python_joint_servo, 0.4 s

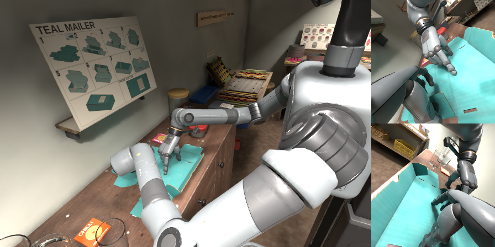R joints 28 29 -36 98 62 -69 -32, 534 -41 16, -4 2 -100, 25 97 1, 61, tips 15 -6 124, 28 98 126, 6 45 63, -14 43 57. L joints 37 41 -46 93 76 -49 -36, 598 68 31, 12 -12 -99, -30 94 -15, 24, tips 17 -19 107, 26 -74 109, 6 -44 75, -13 -40 67. Torso joints 662. Base. Camera 155 559 626, 39 -78 -49, -90 -43 -4
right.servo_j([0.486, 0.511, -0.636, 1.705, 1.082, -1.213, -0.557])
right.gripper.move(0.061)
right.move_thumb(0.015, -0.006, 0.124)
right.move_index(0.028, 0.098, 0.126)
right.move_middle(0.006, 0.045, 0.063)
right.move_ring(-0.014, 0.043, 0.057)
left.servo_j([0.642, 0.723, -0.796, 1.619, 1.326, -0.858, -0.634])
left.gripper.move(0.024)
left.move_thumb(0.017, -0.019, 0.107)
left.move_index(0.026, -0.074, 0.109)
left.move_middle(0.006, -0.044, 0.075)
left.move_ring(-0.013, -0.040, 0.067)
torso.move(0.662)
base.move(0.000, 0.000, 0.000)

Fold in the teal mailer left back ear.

right.servo_j([0.479, 0.504, -0.648, 1.673, 1.083, -1.200, -0.580])
right.gripper.move(0.046)
right.move_thumb(0.017, 0.010, 0.126)
right.move_index(0.027, 0.086, 0.128)
right.move_middle(0.006, 0.045, 0.064)
left.servo_j([0.650, 0.660, -0.831, 1.556, 1.293, -0.826, -0.637])
torso.move(0.661)
